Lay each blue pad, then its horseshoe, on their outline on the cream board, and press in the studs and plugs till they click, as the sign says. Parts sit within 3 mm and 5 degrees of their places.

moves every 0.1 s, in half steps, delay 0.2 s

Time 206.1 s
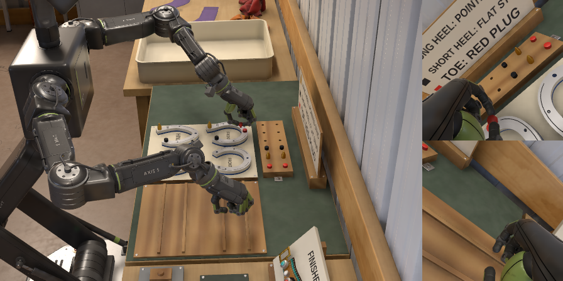C533 R506752559500600500600500503013t518527606i518567608m506544574r490540566l479539559e412700524 L511751669501600500401501512004t518467606i519442608m506455563r490458556l478458551e451685740

L400502518500512502500e474494544
L402504518500512502500
L412508515502510502500
L424520515502508502500
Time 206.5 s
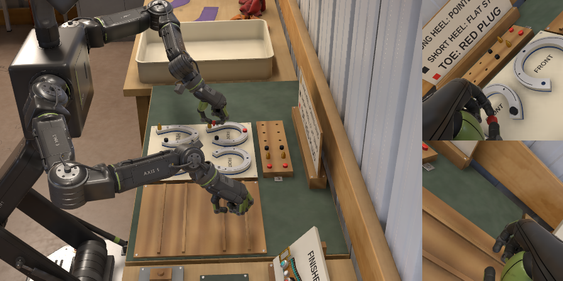C533 R506752559500600500600500503013t518527606i518567608m506544574r490540566l479539559e412700524 L489751672501600499402501521004t518467606i518442608m506455563r490457556l478458551e445685751

L451528509500506502500t502484491
L480534504t501488494i502513493m500500499
L496526502t501493496i502509495l500499499
hold
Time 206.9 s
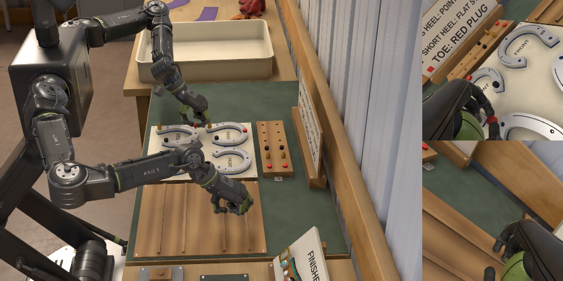C533 R506752559500600500600500503013t518527606i518567608m506544574r490540566l479539559e413700524 L478757674500600500403500525004t518467606i518442608m506455563r490457556l478458551e442689755

L498500502
hold
hold
hold
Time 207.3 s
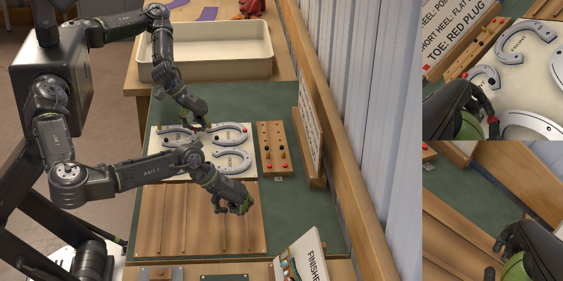C533 R506752559500600500600500503013t518527606i518567608m506544574r490540566l479539559e412700524 L478759674500600500403500525004t518467606i519442608m506455562r490457555l478458550e442690755

hold
L500500502
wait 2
L500500500
L500502500
L500506500
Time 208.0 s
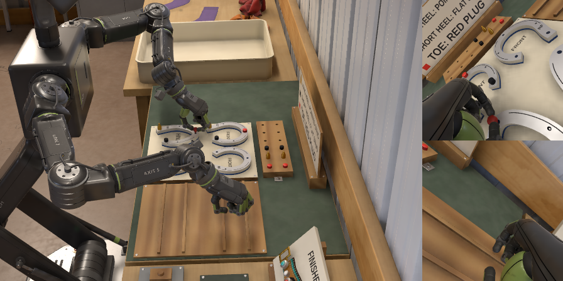C533 R506752559500600500600500503013t518527606i518567608m506544574r490540566l479539559e412700524 L479759674500600500403500525004t518467606i519442608m506455562r490457555l478458550e442690755

L498508502
L498506502
hold
hold
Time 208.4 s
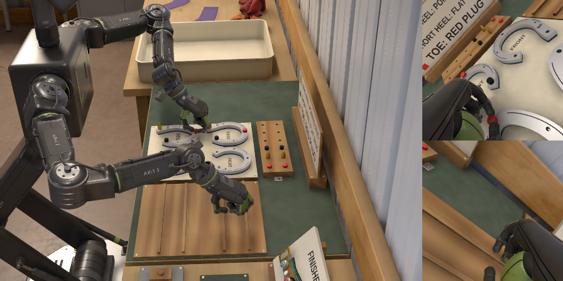C533 R506752559500600500600500503013t518527606i518567608m506544574r490540566l479539559e412700524 L479761674500600500403500525004t518467606i519442608m506455562r490457555l478458550e442691754

hold
L498500502t500496499i501505498
L500502502t500501500i500501500
L500502502t500502500i500498500
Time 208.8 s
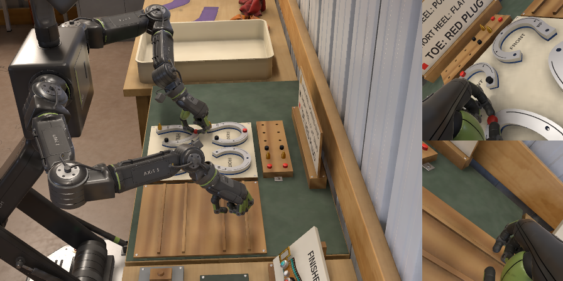C533 R506752559500600500600500503013t518527606i518567608m506544574r490540566l479539559e412700524 L479761674500600500403500525004t518467606i519442608m506455562r490457555l478458550e442691754

L498500502t500504501i499495500
L498498502t500503500e502494498
L498494502e502492496
L498484500t500499499i500498499m500501505r500501502l501502502e500492500
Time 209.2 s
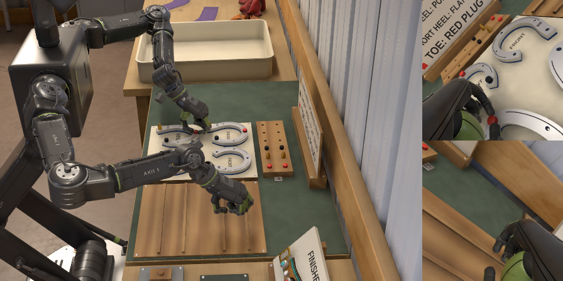C533 R506752559500600500600500503013t518527606i518567608m506544574r490540566l479539559e413700524 L479761674500600500403500525008t518470607i519439608m506455562r490457555l478458550e443691754

L498478500m500501506r500502506l501503504e500488502
L498484502m500500506r500501504l500502504e500490502
Li499500500m500500506r500501507l500501503e500496500
Lt499500500m500500506l500501505
